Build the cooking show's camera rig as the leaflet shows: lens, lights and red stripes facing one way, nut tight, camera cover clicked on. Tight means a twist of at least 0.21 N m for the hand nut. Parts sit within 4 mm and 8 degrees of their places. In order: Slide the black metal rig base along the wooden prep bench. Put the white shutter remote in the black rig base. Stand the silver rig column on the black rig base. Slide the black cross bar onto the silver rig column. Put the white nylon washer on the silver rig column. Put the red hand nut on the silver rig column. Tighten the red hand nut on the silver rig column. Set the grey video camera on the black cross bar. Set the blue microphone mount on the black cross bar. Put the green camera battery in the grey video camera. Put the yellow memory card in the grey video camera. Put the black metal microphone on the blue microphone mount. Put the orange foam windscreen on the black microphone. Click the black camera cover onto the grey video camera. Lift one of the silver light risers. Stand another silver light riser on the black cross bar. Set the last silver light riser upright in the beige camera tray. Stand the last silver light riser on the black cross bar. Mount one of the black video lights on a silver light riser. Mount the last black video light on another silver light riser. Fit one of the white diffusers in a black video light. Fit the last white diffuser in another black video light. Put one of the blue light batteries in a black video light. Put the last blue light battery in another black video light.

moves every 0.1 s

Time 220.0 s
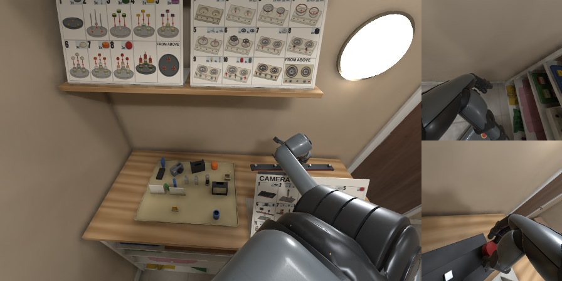C542 R601651373501600500580500560038t516519624i526574625m506574624r487541565e588611267 L409733217542560568581441503096t517513622i529394623m506393625r482393621e466622169 E460542

R500500501501459501500t501505499i500498500r500499502
R500500500500451501500t501515497i499493499m500493498r500500499e532465479
R500499499501458500500t502524494i499490498m500490497r500500497
R501499500501471500500t501520495
R501499501501485500500t502524491i499490497m500488496r500500497
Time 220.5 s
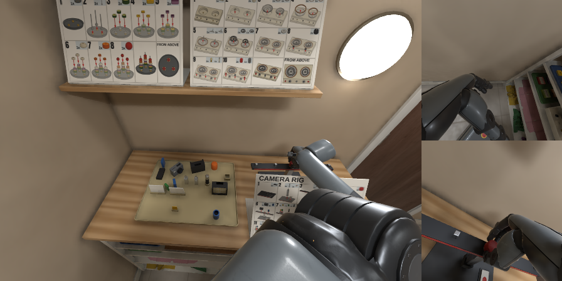C542 R601651373500600500521500598022t519529622i525566624m506569623r487540564e600597260 L409733217542560568581441502096t517513622i529394623m506393625r482393621e466623169 E460542

Rt501529488i499488496m500486494r500500497
R500498502t500532487i499485496m500483494
Rr500500497
Ri499485495
Rt500532486m500483493r500501497
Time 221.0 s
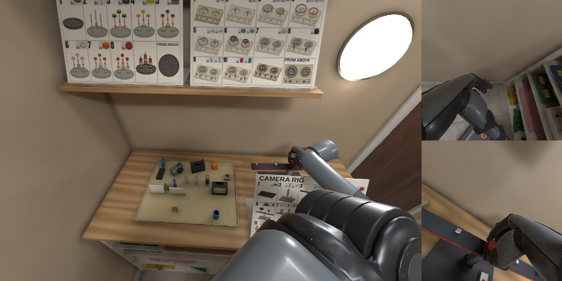C542 R601651373500600500517499599020t520530623i525565624m506567624r487541560e601595259 L409733217542560568581441503096t517513622i529394623m506393625r482393621e466622169 E460542

R501498502500501500500i499486495
R501498502500505500500
R501499502500510500500r500501498
R501499502500512500500
R502499502500513500500
